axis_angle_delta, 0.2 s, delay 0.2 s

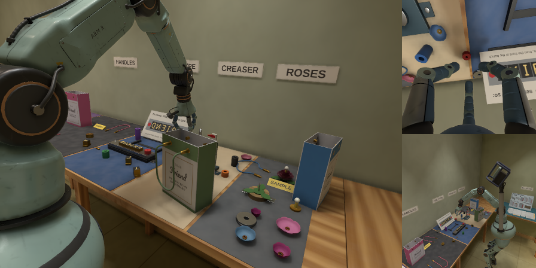R 615 103 112, 28 4 -96, 57 80 20, 42, tips 0 -29 146, 26 14 146, -25 14 147. Base. Camera -151 -429 396, 82 49 -31, 53 -85 5

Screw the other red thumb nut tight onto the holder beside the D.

position: 1.8 -0.9 -1.9; rotation: -0.28 -0.01 0.96 14.4; gripper: 4.2; thumb: 0.0 0.0 -0.1; index: 0.0 0.0 -0.1; middle: 0.0 0.1 -0.1
base: 0.0 0.0 0.0
